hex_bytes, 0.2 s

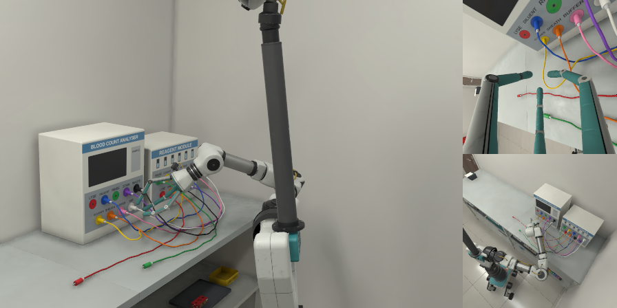R -276 607 1663, -79 60 -14, 59 80 12, 39, tips 0 -25 200, 22 13 199, -23 13 199. Base. Camera 1660, 1 23 97, 100 -6 0

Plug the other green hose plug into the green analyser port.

6BF8F07EF7FA6886E6C7F800800800800800800800800800800800800
